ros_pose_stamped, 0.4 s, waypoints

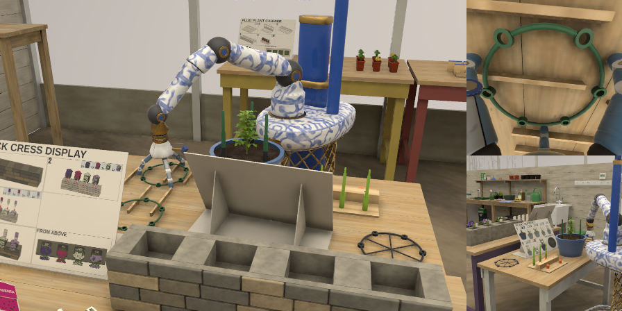R 544 -260 3, -7 0 -100, 100 -7 -7, 142, tips 0 -101 134, 88 50 134, -87 50 134. Base. Camera 1725 886 769, -76 -53 -39, -57 82 0
pose: {position: {x: 0.5436, y: -0.2597, z: 0.0030}, orientation: {x: -0.730, y: -0.682, z: 0.024, w: 0.023}}
gripper: {position: 0.1421}
thumb: {thumb_x: 0.0000, thumb_y: -0.1010, thumb_z: 0.1344}
index: {index_x: 0.0877, index_y: 0.0505, index_z: 0.1339}
middle: {middle_x: -0.0868, middle_y: 0.0501, middle_z: 0.1343}
base: {forward: 0.0000, left: 0.0000, turn_left: 0.000}

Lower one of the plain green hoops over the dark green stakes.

pose: {position: {x: 0.5438, y: -0.2591, z: 0.0046}, orientation: {x: -0.731, y: -0.682, z: 0.020, w: 0.023}}
thumb: {thumb_x: 0.0000, thumb_y: -0.0974, thumb_z: 0.1362}
index: {index_x: 0.0823, index_y: 0.0473, index_z: 0.1381}
middle: {middle_x: -0.0821, middle_y: 0.0472, middle_z: 0.1382}
base: {forward: 0.0001, left: -0.0001, turn_left: 0.000}
